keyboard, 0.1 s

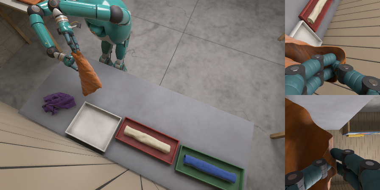R -387 886 612, 90 28 -32, 33 2 94, 0, tips 0 -6 147, 12 4 148, -12 5 147. L -348 638 547, 35 54 -76, 8 -83 -55, 0, tips 0 6 146, 12 -3 147, -12 -3 148. Base. Camera 1116, 2 91 42, 100 -2 0

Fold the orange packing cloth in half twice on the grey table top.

R> r1
